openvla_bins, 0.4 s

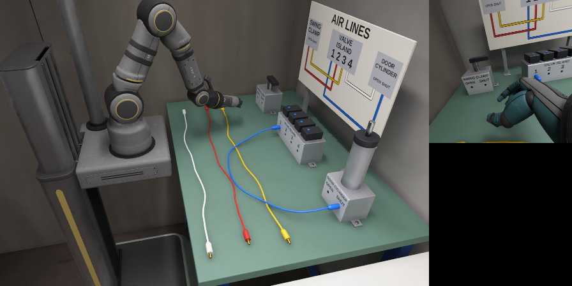R 77 -162 1225, 15 2 99, 98 14 -15, 18, tips 13 18 105, 12 60 105, 5 37 62. Base. Camera 655, 0 -82 -58

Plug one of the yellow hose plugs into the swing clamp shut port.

110 127 160 120 88 96 57 128 128 128 128 128 128 128 128 128 128 128 128
